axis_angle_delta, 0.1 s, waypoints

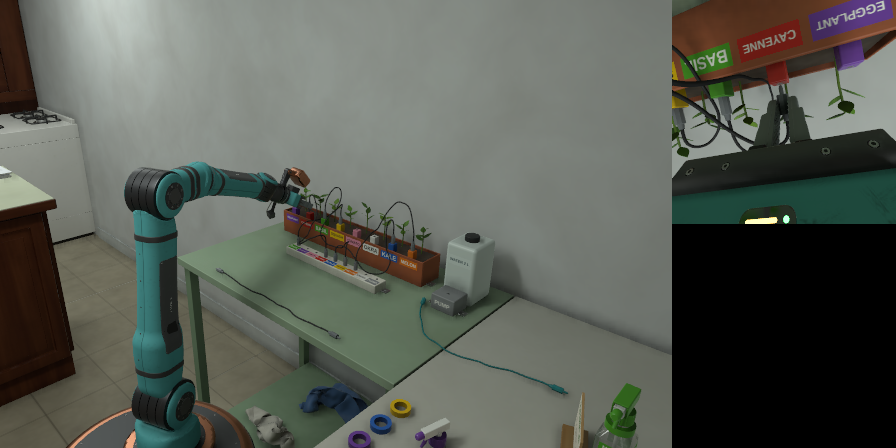R 770 310 140, 87 5 -49, -6 100 0, 12. Base. Camera -296 -1232 816, 57 73 -37, 79 -61 1

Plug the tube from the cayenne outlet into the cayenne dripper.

position: 0.2 0.0 -0.9; rotation: -0.05 -0.96 0.28 0.1; gripper: 0.0
base: 0.1 0.0 0.0
